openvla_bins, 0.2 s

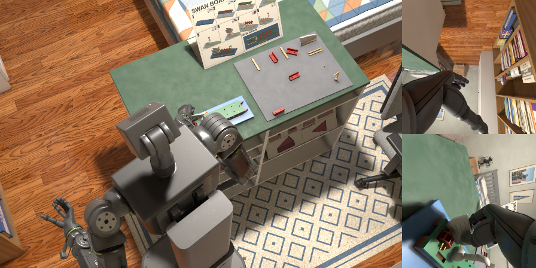R -39 -73 2030, 51 15 85, -41 -82 39, 7, tips 13 29 105, 21 47 106, 6 48 105, -8 36 47, -18 35 43. L -542 272 1711, -86 -51 -3, -14 29 -95, 81, tips 13 10 103, 18 -89 104, 3 -90 105, -11 -90 102, -24 -88 86. Base. Camera 1866, -3 -44 -90

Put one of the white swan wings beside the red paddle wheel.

129 106 117 129 115 129 61 128 124 127 127 134 127 128 132 128 128 128 131 129 126 130 128 128 128 128 128 128 255 128 128 128 128 128 128 128 128 128 128 128 128 128 128 128 128 128 128
